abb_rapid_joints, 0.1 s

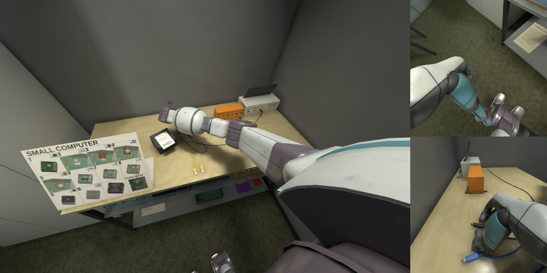R joints 68 23 -63 61 15 -106 164, 830 -329 800, 42 -29 -86, -56 -83 1, 13, tips 24 35 133, 26 82 135, 9 54 93. L joints -36 14 -1 132 -1 -75 77, 138 238 651, -18 -44 -88, -40 -79 47, 119, tips 21 14 152, 30 -130 154, 6 -130 154. Torso joints 524. Base. Head -31 49. Camera 149 -40 1496, 56 -33 -76, -51 -86 0
T_ROB_R: MoveAbsJ [68.2,22.6,-63.1,60.6,14.9,-106.5,164.2], vmax, fine, tool0;
T_ROB_R: g_MoveTo 13.0;
T_ROB_R: Set_thumb [24.2,34.7,133.0];
T_ROB_R: Set_index [25.7,81.9,135.4];
T_ROB_R: Set_middle [8.8,54.3,92.9];
T_ROB_L: MoveAbsJ [-36.0,14.1,-1.4,131.7,-0.6,-74.5,77.0], vmax, fine, tool0;
T_ROB_L: g_MoveTo 119.0;
T_ROB_L: Set_thumb [21.4,13.5,151.9];
T_ROB_L: Set_index [29.9,-129.6,153.6];
T_ROB_L: Set_middle [5.8,-130.1,154.5];
Set_torso [524.3];
Set_base [0.0,0.0,0.0];
Set_head [-30.7,49.0];

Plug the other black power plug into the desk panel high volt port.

T_ROB_R: MoveAbsJ [68.0,22.5,-63.1,60.3,14.8,-106.2,164.2], vmax, fine, tool0;
T_ROB_R: g_MoveTo 13.3;
T_ROB_R: Set_thumb [24.0,33.8,132.9];
T_ROB_R: Set_index [25.9,81.6,135.4];
T_ROB_R: Set_middle [8.8,54.4,92.7];
T_ROB_L: MoveAbsJ [-35.9,14.1,-1.5,131.7,-0.6,-74.6,77.0], vmax, fine, tool0;
T_ROB_L: Set_index [29.9,-129.5,153.6];
T_ROB_L: Set_middle [5.8,-130.0,154.5];
Set_base [0.1,-0.1,0.0];
